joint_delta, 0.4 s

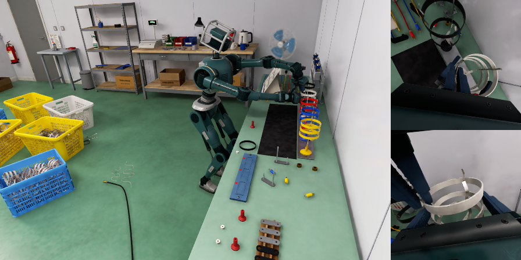R joints 76 -1 -96 51 -36 -16 121, 702 148 168, 78 62 -8, 63 -78 0, 110. L joints 97 5 -92 43 66 -100 99, 650 162 214, 21 45 -87, 90 -43 0, 6. Torso joints 359. Base. Camera 1043 -1742 887, -52 71 -47, 83 56 -6

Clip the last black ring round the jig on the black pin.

R507521486541525479487500 L507498503495501494495509 B500500500
